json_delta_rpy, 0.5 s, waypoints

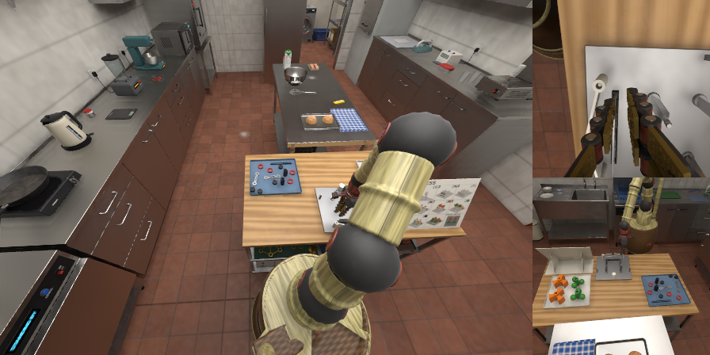R 285 -387 949, 0 0 -100, 94 -33 0, 15. Base. Camera 44 154 1792, 57 -26 -78, -42 -91 0

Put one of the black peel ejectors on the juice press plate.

{"arm": {"position": {"x": 128.3, "y": 51.3, "z": 1.1}, "rotation": {"roll": 0.0, "pitch": -0.5, "yaw": 34.4}}, "base": {"forward": 0.1, "left": 0.1, "turn_left": 0.0}}
